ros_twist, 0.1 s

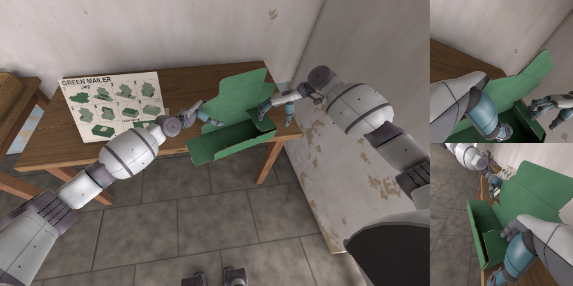R 649 -366 110, -12 7 -99, 48 88 0, 100, tips 21 -3 153, 30 118 155, 6 118 155. L 687 -116 135, -12 -91 -40, -99 12 1, 70, tips 21 -13 153, 29 -103 155, 6 -103 154. Base. Camera 118 -10 744, 57 -8 -82, -14 -99 0

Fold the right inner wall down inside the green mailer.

right_twist: {linear: {x: 0.040, y: -0.005, z: -0.011}, angular: {x: 0.02, y: -0.13, z: 0.71}}
right_gripper: {position: 0.099}
right_thumb: {thumb_x: -0.002, thumb_y: 0.012, thumb_z: 0.000}
right_index: {index_x: 0.000, index_y: 0.000, index_z: 0.000}
right_middle: {middle_x: -0.001, middle_y: -0.012, middle_z: -0.002}
left_twist: {linear: {x: 0.000, y: 0.000, z: 0.000}, angular: {x: 0.00, y: 0.00, z: 0.00}}
left_gripper: {position: 0.069}
left_thumb: {thumb_x: 0.000, thumb_y: 0.000, thumb_z: 0.000}
left_index: {index_x: 0.009, index_y: -0.005, index_z: -0.010}
left_middle: {middle_x: 0.000, middle_y: 0.000, middle_z: 0.000}
cmd_vel: {linear: {x: 0.000, y: 0.000}, angular: {z: 0.00}}
